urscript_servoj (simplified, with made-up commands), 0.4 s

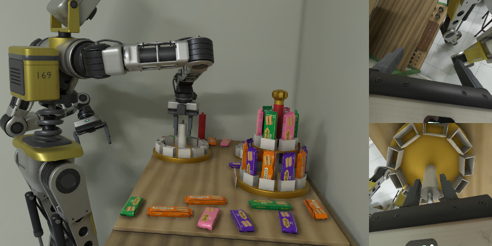R joints 101 45 -117 109 -88 69 24, 417 -191 950, 0 0 -100, 60 -80 0, 40. L joints -25 7 1 134 48 -105 71, 211 113 858, -5 -62 -78, -82 47 -32, 110. Torso joints 469. Base. Camera -537 -1291 1292, 64 74 -20, 76 -65 4
right: servoj([1.7707, 0.7820, -2.0434, 1.8960, -1.5377, 1.2130, 0.4246])
right: rq_move(162)
left: servoj([-0.4405, 0.1285, 0.0250, 2.3423, 0.8361, -1.8253, 1.2356])
left: rq_move(0)
set_torso([0.469])
set_base([0.000, 0.000, 0.0000])

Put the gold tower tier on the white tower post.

right: servoj([1.8719, 0.7930, -2.0077, 1.8940, -1.4374, 1.2884, 0.3873])
left: servoj([-0.4404, 0.1285, 0.0248, 2.3410, 0.8357, -1.8244, 1.2348])
set_base([0.000, 0.000, 0.0003])
